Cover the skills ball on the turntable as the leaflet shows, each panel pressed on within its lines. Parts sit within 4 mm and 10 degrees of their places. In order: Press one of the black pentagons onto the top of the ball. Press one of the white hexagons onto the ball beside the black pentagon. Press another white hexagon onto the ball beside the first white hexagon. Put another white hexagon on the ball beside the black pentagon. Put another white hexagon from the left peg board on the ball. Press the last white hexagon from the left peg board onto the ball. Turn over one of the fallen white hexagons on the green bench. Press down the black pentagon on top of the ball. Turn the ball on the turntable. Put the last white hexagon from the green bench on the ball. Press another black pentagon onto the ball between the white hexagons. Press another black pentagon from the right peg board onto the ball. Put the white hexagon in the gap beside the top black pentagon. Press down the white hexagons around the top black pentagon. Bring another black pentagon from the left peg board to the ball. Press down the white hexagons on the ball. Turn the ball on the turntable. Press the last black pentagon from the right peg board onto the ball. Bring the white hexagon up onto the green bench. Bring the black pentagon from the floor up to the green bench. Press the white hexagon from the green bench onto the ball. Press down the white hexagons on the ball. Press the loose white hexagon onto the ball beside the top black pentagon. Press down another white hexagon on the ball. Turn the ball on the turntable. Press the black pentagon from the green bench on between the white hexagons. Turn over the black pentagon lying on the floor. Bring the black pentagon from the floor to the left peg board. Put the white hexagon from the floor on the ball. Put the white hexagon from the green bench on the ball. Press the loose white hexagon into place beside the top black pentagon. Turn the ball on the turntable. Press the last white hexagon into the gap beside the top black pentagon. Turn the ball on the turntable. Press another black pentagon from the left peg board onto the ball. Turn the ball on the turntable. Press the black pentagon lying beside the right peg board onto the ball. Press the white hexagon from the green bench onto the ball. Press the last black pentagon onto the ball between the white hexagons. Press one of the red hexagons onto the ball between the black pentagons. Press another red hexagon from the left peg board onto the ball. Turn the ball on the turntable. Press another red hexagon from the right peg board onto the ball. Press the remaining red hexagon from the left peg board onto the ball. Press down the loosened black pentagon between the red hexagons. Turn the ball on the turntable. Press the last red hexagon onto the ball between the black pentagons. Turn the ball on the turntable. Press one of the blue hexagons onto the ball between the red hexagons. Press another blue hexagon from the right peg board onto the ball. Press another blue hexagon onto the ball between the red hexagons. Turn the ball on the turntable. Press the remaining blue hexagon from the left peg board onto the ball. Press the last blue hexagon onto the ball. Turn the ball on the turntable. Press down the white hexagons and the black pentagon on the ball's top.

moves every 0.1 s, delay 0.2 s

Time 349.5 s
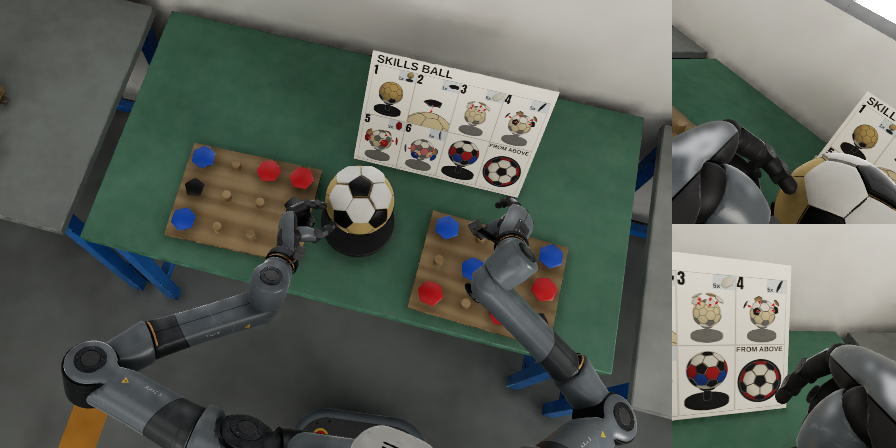C571 R585840366470591530572500570041t517507624i527585625m506544574r487540567e629830264 L497838368579546541551486415016t517476623i526431625m506456575r487460566e399796281

L500500500
hold
L501500501500500499500
L503501503e501509501
L504501503e502511502
L503501502500500501500e502508502
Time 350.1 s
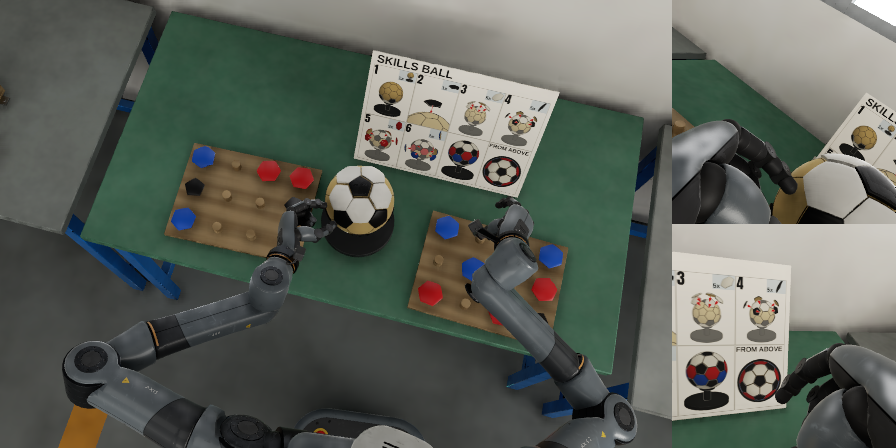C571 R585840366470591530572500570041t517507624i527585625m506544574r487540567e629830264 L498838369579545541551487415016t517476623i526431625m506456575r487460566e399797281

L502499501499500502500e501503502
L502498500499500502500e501501502
L501498500500500502500e501502501
hold
hold
